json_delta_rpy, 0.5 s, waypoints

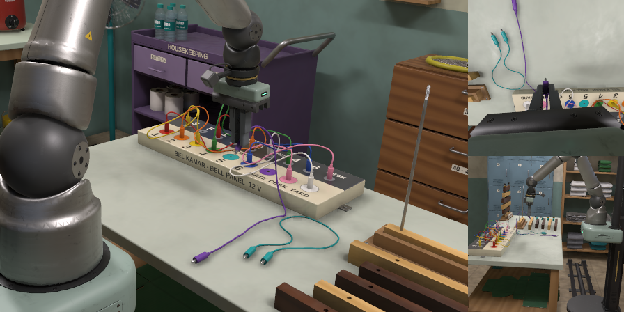R 520 68 172, 6 -1 -100, -5 100 -1, 11. Camera -323 -643 573, 70 60 -37, 67 -74 6

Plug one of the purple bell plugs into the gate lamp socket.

{"arm": {"position": {"x": 93.3, "y": 21.8, "z": -11.8}, "rotation": {"roll": 1.4, "pitch": -21.0, "yaw": 1.3}, "grip": 0.00}}
